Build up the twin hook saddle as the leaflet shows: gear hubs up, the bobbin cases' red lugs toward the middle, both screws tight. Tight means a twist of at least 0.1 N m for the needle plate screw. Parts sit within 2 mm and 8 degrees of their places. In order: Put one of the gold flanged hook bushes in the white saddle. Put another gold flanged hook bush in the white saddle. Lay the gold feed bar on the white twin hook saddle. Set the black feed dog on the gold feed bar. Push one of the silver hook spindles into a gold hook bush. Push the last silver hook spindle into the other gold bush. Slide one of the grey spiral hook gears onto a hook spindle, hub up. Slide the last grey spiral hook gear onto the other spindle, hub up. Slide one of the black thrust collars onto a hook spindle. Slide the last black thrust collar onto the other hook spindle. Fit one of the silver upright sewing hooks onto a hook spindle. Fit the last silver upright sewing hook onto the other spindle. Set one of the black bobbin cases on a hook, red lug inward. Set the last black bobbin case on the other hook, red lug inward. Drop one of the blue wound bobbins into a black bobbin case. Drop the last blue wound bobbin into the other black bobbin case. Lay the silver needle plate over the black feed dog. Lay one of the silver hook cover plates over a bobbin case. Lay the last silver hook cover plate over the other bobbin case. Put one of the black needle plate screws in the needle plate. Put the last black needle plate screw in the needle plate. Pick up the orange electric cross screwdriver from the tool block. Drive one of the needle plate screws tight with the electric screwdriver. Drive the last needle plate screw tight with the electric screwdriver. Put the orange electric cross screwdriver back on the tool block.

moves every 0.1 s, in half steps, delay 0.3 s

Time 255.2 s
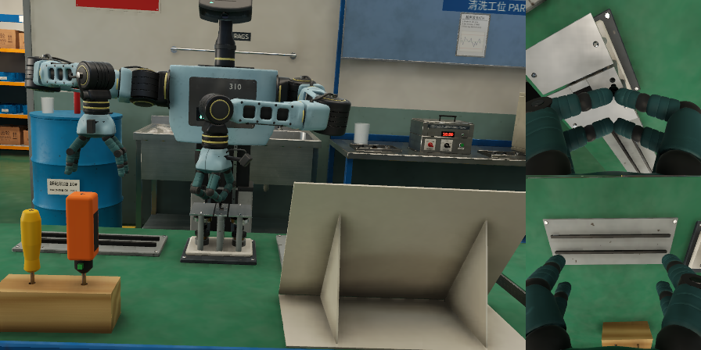C511 R403556538500600500600500504109t518438631i519563631m481563631r481438631e349502592 L474570524500600500462501408001t518509609i519492609m481493608r481508608e543518558

L503498502
hold
hold
L500506503
L499512504
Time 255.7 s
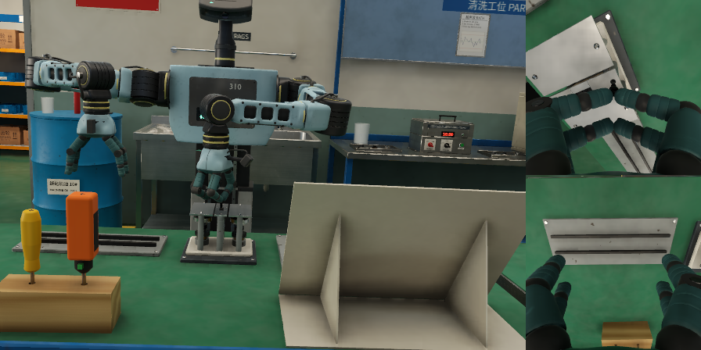C511 R403556538500600500600500504109t518438631i519563631m481563631r481438631e349502592 L475570524500600501462501408001t518509609i519492609m481493608r481508608e544518558

L499518504
L501516506
L502516504
L503514502
hold
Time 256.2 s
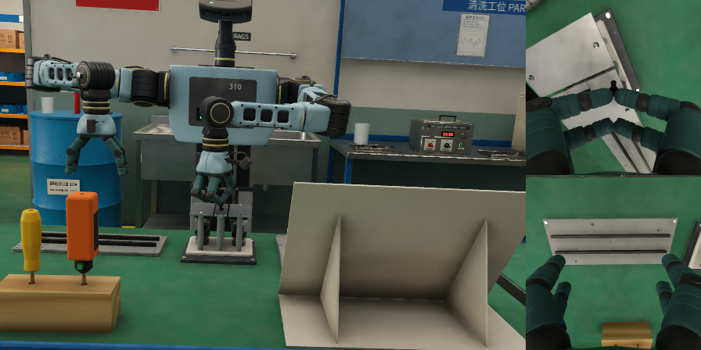C511 R403556538500600500600500504109t518438631i519563631m481563631r481438631e349502592 L475573524500600501462501408001t518509609i519492609m481493608r481508608e543519558

hold
hold
hold
L500502503
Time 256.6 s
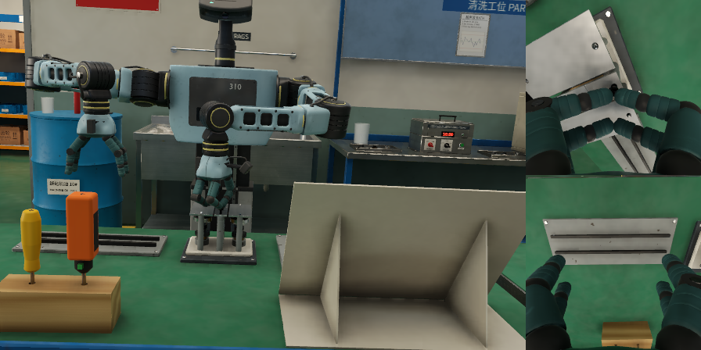C511 R403556538500600500600500504109t518438631i519563631m481563631r481438631e349502592 L475575524500600501462501408001t518509609i519492609m481493608r481508608e543520558

L500506503
hold
hold
Lr500499500
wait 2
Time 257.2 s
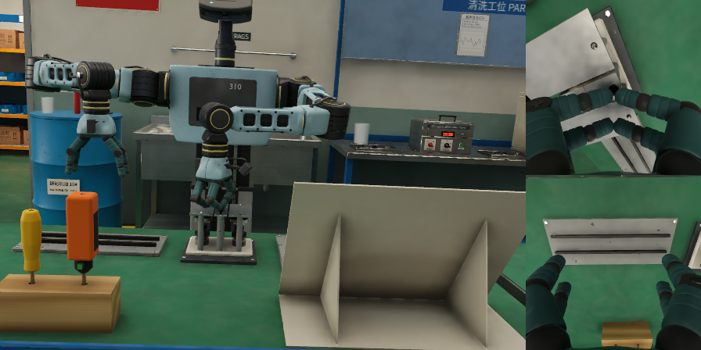C511 R403556538500600500600500504109t518438631i519563631m481563631r481438631e349502592 L475576524500600501462501408001t518509609i519492609m481493608r481508608e543520558

hold
Lt500499500i500499500r500501500
Lt500502500i500498500m500498500r500503500
Lt500505500i500495500m500495500r500505500
Lt500506500i500495500m500494500r500505500
Lt500504500i500495500m500494500r500504500
hold
Lm500498501r500502501
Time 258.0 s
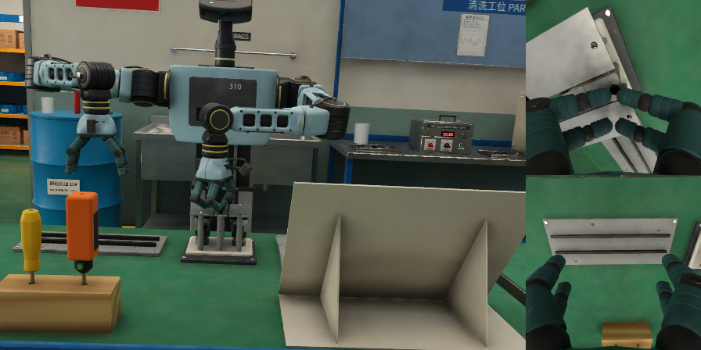C511 R403556538500600500600500504109t518438631i519563631m481563631r481438631e349502592 L475576524500600501462501408009t518513609i519488609m481489608r481511608e543520558

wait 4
L511480506
L526466513499498502500
L563466527499492502500
L599478542500486500500
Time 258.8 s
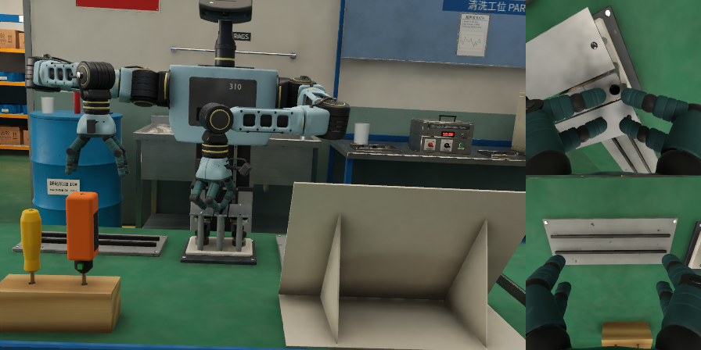C511 R403556538500600500600500504109t518438631i519563631m481563631r481438631e349502592 L475576524500600500462501408013t518515609i519485609m481486609r481514609e543520558

L632492556500482500500
L647500562501480498500
L652510566501480498500
L649522566503480500500
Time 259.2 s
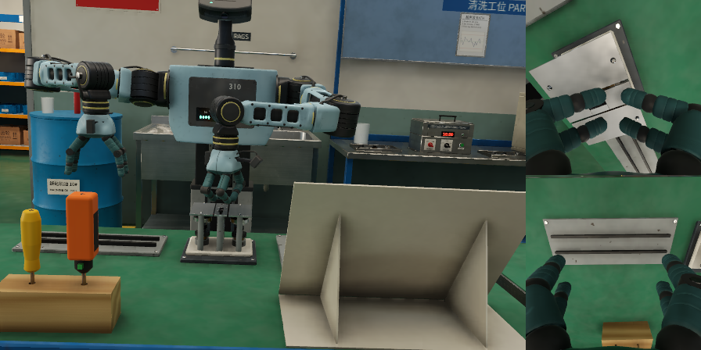C511 R403556537500600500600500504109t518438631i519563631m481563631r481438631e349502592 L485571528500600499466499406013t518515609i519485609m481486609r481514609e558519562

L646538567503480500500
L644550566504478498500
L643560564504478498500
L643562562502480497500
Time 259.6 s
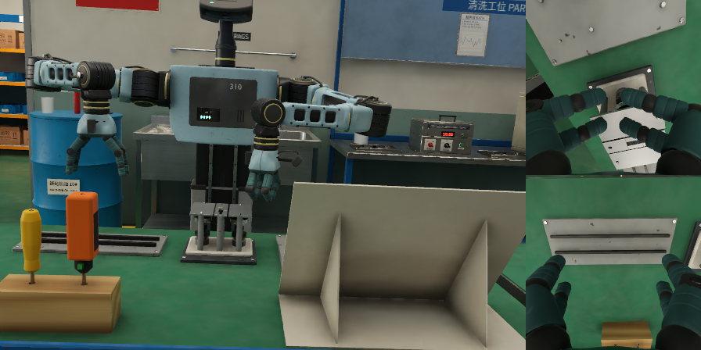C511 R403556538500600500600500504109t518438631i519563631m481563631r481438631e349502592 L506572537499600499476498403013t518515609i519485609m481486609r481514609e574519573

L638560561501482498500
L628556558501482498500
L607546549501484498500
L581534539501488498500
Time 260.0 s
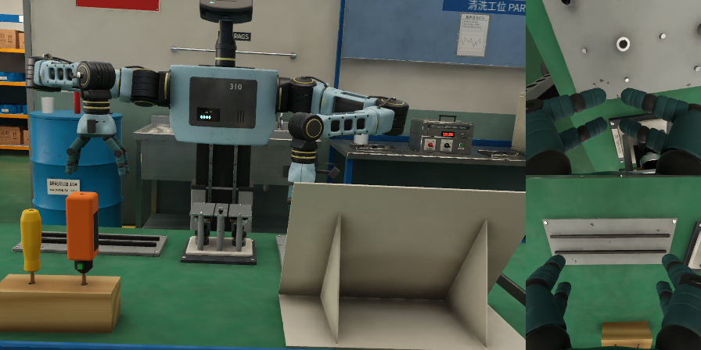C511 R403556538500600500600500504109t518438631i519563631m481563631r481438631e349502592 L530581547499600500488500401013t518515609i519485609m481486609r481514609e590519594

L548520523
R499500502 L524510511
hold
hold
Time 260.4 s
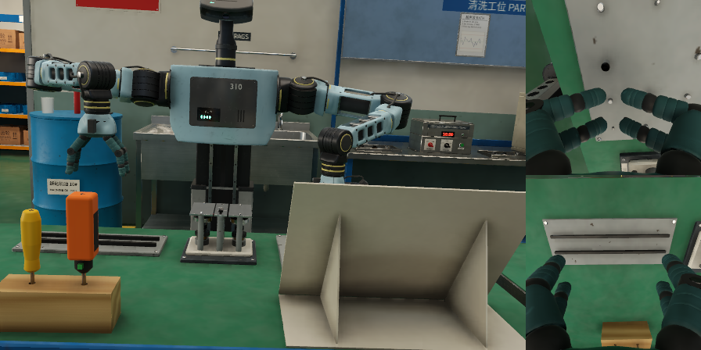C511 R403556538500600500600500504109t518438631i519563631m481563631r481438631e349502592 L548590556500600500497500400013t518515609i519485609m481486609r481514609e597515612

hold
hold
hold
L496498502
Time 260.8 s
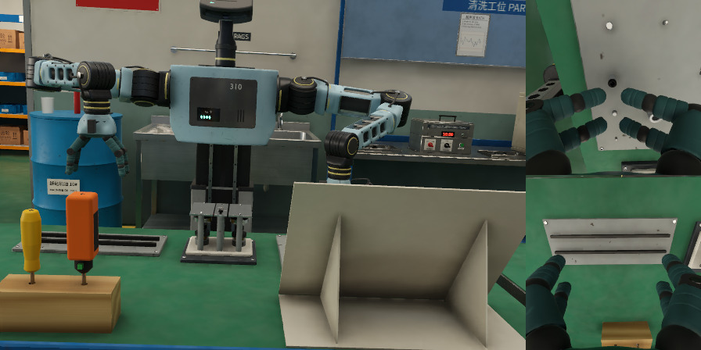C511 R403556538500600500600500504109t518438631i519563631m481563631r481438631e349502592 L552591557500600500498500400013t518515609i519485609m481486609r481514609e597514614

hold
hold
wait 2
L500516503
L499534504
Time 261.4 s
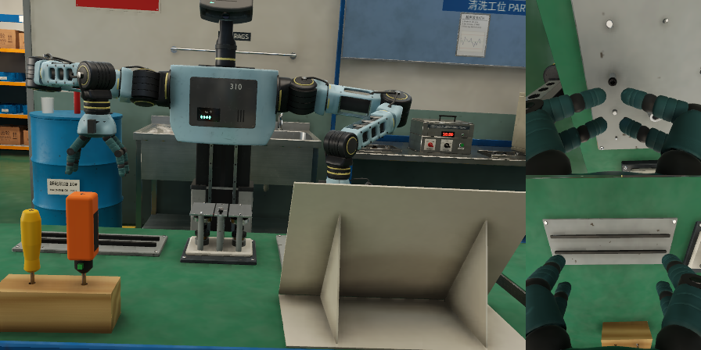C511 R403556538500600500600500504109t518438631i519563631m481563631r481438631e349502592 L551591557500600500498500400013t518515609i519485609m481486609r481514609e597514614

L499542504
L500536503
L500522503
hold
hold
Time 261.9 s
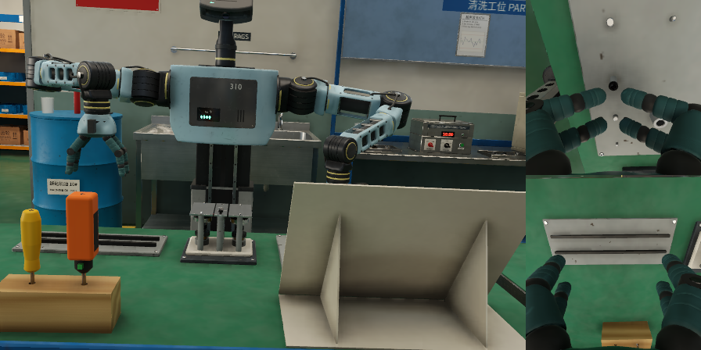C511 R403556538500600500600500504109t518438631i519563631m481563631r481438631e349502592 L551595557500600501498501400013t518515609i519485609m481486609r481514609e597516613

hold
Lt500495500i500505500m500505500r500495500
hold
Lt500495500i500505500m500505500r500495500
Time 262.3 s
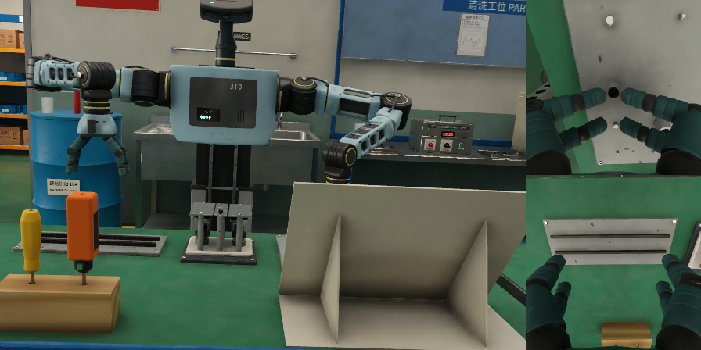C511 R403556538500600500600500504109t518438631i519563631m481563631r481438631e349502592 L551598557500600500498500400013t518515609i519485609m481486609r481514609e597516612

Lt500495500i500505500m500505500r500495500
Lt500500499i500499500m500505500r500495500
Li500499500m500505500r500495500
Lt500499499i500502499m500501499r500500499
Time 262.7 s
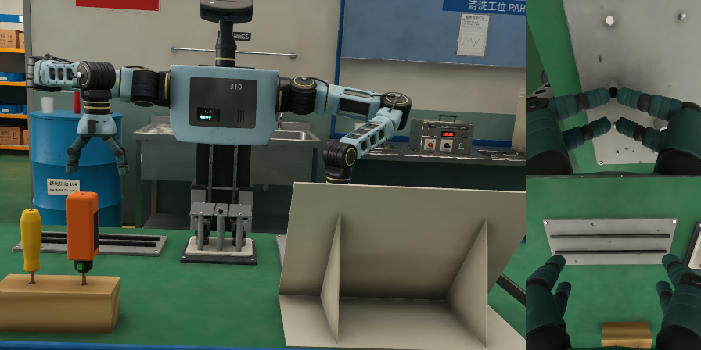C511 R403556538500600500600500504109t518438631i519563631m481563631r481438631e349502592 L551598557500600500498500400004t518510609i519490609m481490609r481510609e597516612

hold
Lt500498500i500503499r500500498
L499494502
L500488503
L500480503499500502500
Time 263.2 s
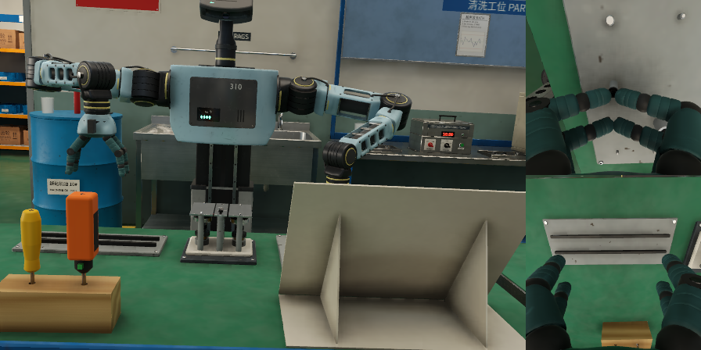C511 R403556538500600500600500504109t518438631i519563631m481563631r481438631e349502592 L551598557500600500498500400002t518509609i519490609m481493609r481508609e597516612

L502474501
L500466500t500499499
L499464502
L499472502
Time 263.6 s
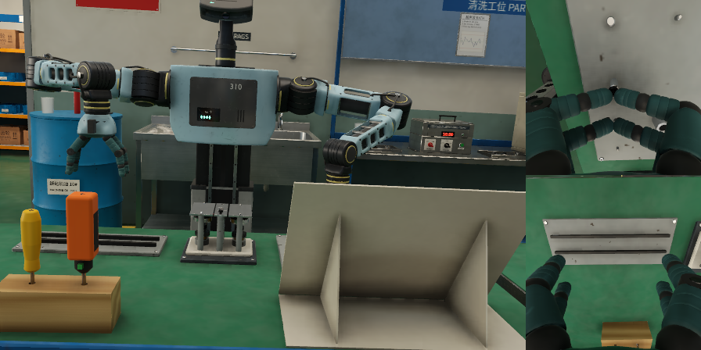C511 R403556538500600500600500504109t518438631i519563631m481563631r481438631e349502592 L551596557500600500498500400001t518508609i519491609m481493609r481508608e597516613

hold
Lt500499500
hold
hold
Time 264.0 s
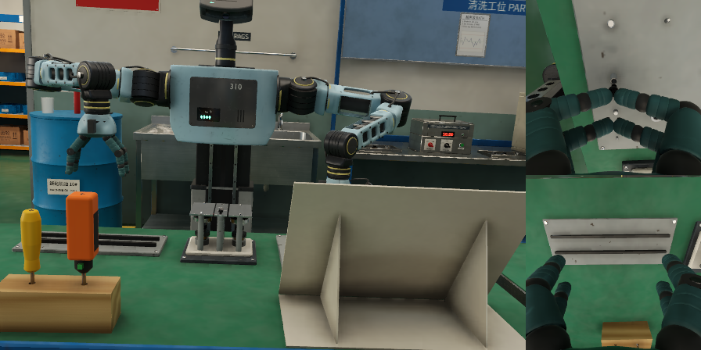C511 R403556538500600500600500504109t518438631i519563631m481563631r481438631e349502592 L551591557500600500498500400001t518508609i519491609m481493609r481508608e597514615

L478488498
L454476494
L425462489
L409454487e480512425
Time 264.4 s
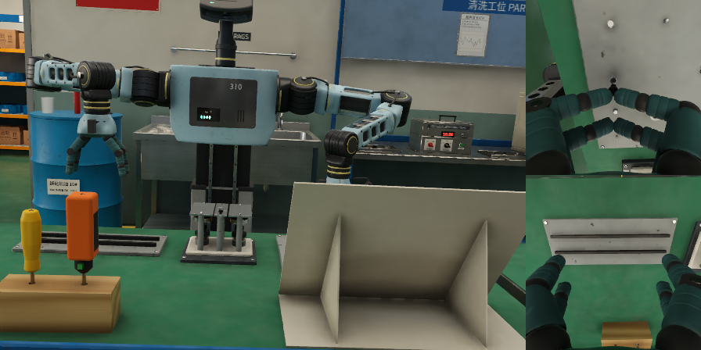C511 R403556538500600500600500504109t518438631i519563631m481563631r481438631e349502592 L551590557500600500498500400001t518508609i519491609m481493609r481508608e597514615

L399448486
L396446484500502500500
L394446485
L394446485
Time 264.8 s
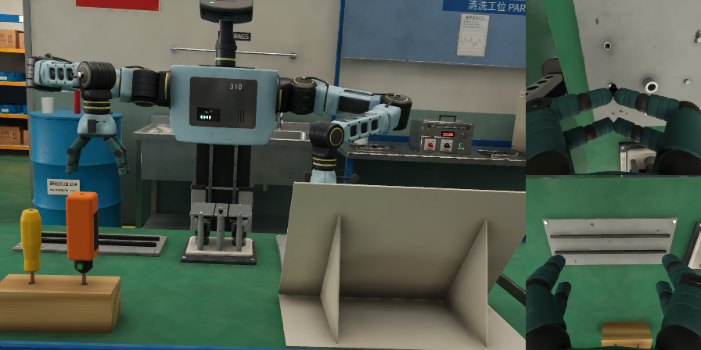C511 R403556538500600500600500504109t518438631i519563631m481563631r481438631e349502592 L537583555500600500498500400001t518508609i519491609m481493609r481508608e595516604

L394446485
L394448485
L393454484500502500500
L392462486
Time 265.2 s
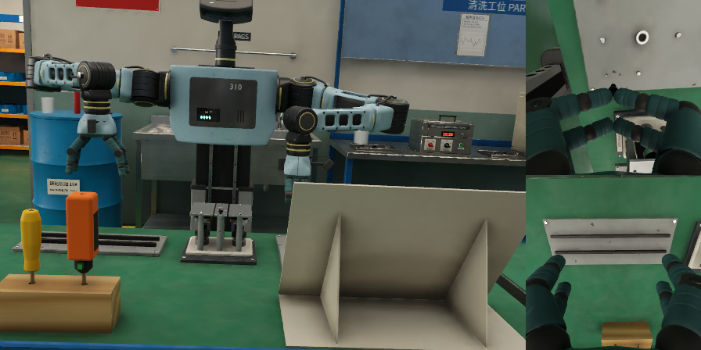C511 R403556538500600500600500504109t518438631i519563631m481563631r481438631e349502592 L520575552500600500497500400001t518508609i519491609m481493609r481508608e587518588

L388474483
L387484485
L386490484499502502500
L386494484
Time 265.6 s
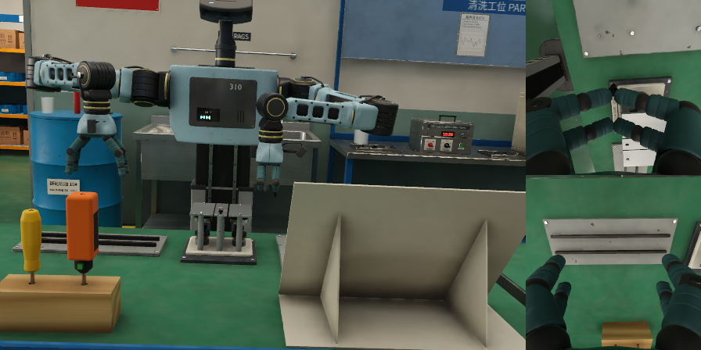C511 R403556538500600500600500504109t518438631i519563631m481563631r481438631e349502592 L504568549501600500496500400001t518508609i519491609m481493609r481508608e577519576

L390496484
L402500486
L431514491
L461526495
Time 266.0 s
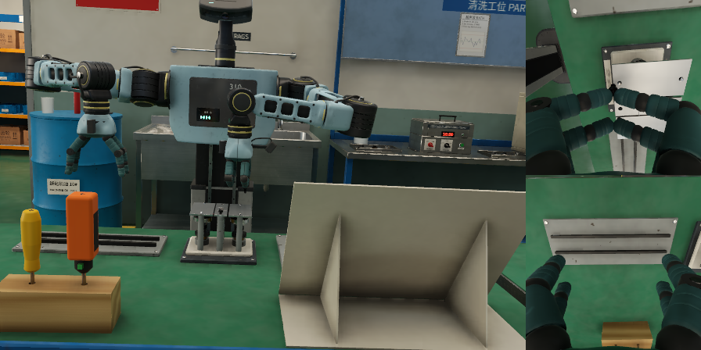C511 R403556538500600500600500504109t518438631i519563631m481563631r481438631e349502592 L483567545501600501495501400001t518508609i519491609m481493609r481508608e556519562

L487526500
L499516502
hold
hold
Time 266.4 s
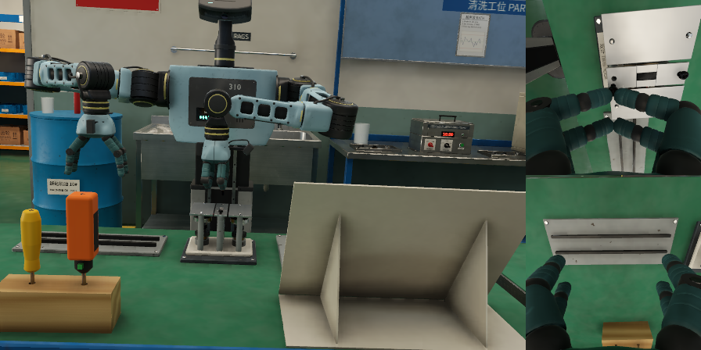C511 R403556538500600500600500504109t518438631i519563631m481563631r481438631e349502592 L473570544501600500495500400001t518508609i519491609m481493609r481508608e548520559

hold
hold
hold
L504500501
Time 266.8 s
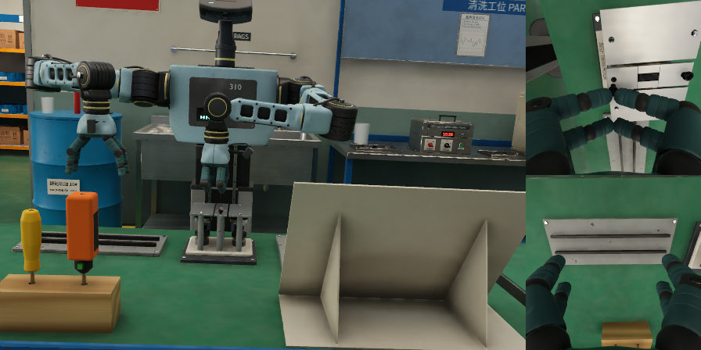C511 R403556538500600500600500504109t518438631i519563631m481563631r481438631e349502592 L473570544500600500495500400001t518508609i519491609m481493609r481508608e548521559

hold
hold
L503498502
hold
L503498502
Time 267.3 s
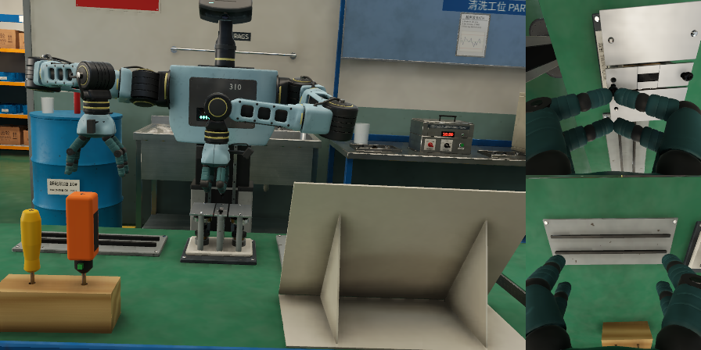C511 R403556538500600500600500504109t518438631i519563631m481563631r481438631e349502592 L473570544500600500495500400001t518508609i519491609m481493609r481508608e548521559

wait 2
L502506501
L502514501
L502518501
L502518501
L502516501
L502514504
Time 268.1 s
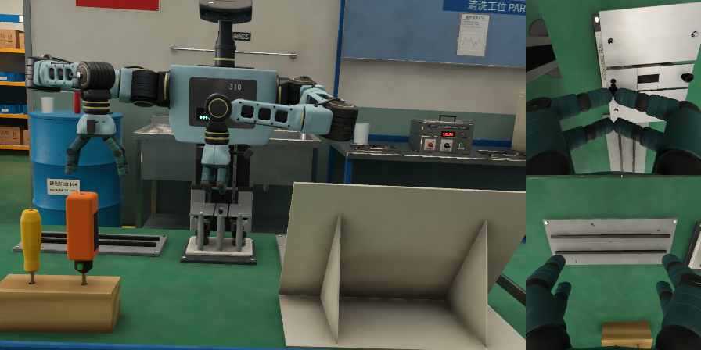C511 R403556538500600500600500504109t518438631i519563631m481563631r481438631e349502592 L474571544500600500495500400001t518508609i519491609m481493609r481508608e548521559

L502510504
hold
hold
hold
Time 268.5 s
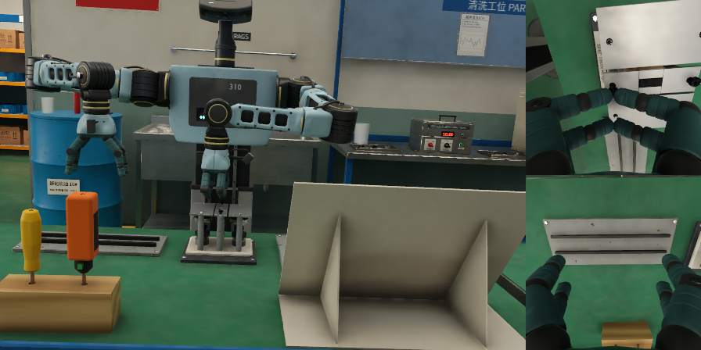C511 R403556538500600500600500504109t518438631i519563631m481563631r481438631e349502592 L473575544500600500495500400001t518508609i519491609m481493609r481508608e548523560

L502502501
L502506501
hold
hold
hold
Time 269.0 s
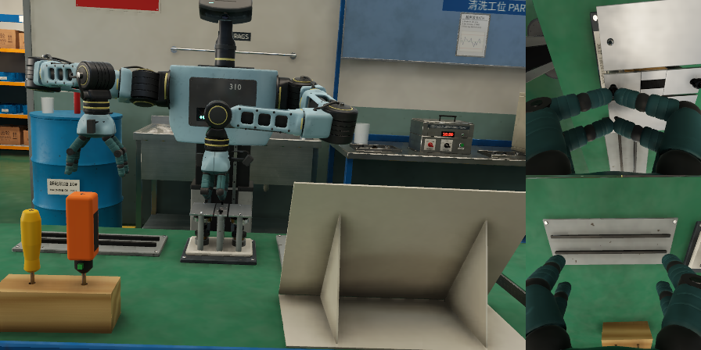C511 R403556538500600500600500504109t518438631i519563631m481563631r481438631e349502592 L473575544500600500495500400001t518508609i519491609m481493609r481508608e548523560

hold
Li500501500
Lt500501500i500499500m500499500r500501500
Lt500504500i500496500m500496500r500504500
Lt500506500i500494500m500494500r500506500
Li500495500m500494500r500506500
Lm500495500
hold
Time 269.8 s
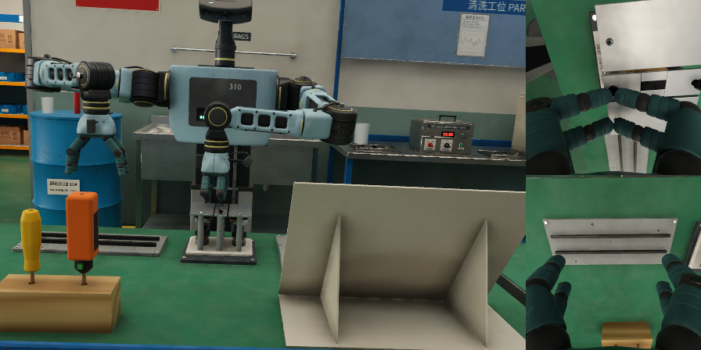C511 R403556538500600500600500504109t518438631i519563631m481563631r481438631e349502592 L473576544500600500495500400003t518509609i519490609m481492609r481508609e548523560

hold
hold
hold
hold
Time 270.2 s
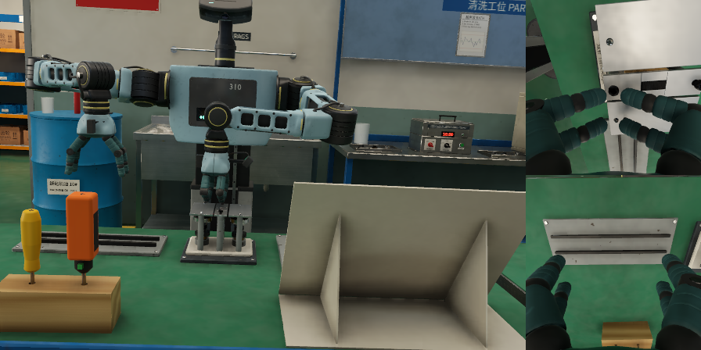C511 R403556538500600500600500504109t518438631i519563631m481563631r481438631e349502592 L473576544500600500495500400013t518514609i519486609m481485609r481514609e548523560

L509480502500502500500e504484498
L522462502500506500500
L557456502500528500500
L594460503500550500500
L627468504500568500500
L646470503500578500500
L654470502501582498500
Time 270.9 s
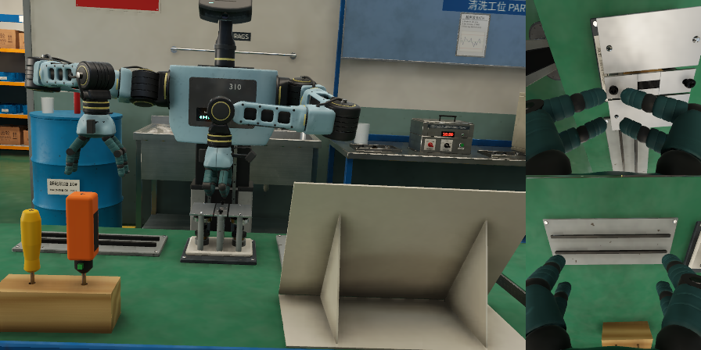C511 R403556538500600500600500504109t518438631i519563631m481563631r481438631e349502592 L476571544500600500491500400013t518514609i519486609m481485609r481514609e551520560

L657470501501584498500
L657472501501584498500
L657472501501582498500
L657472504501582498500
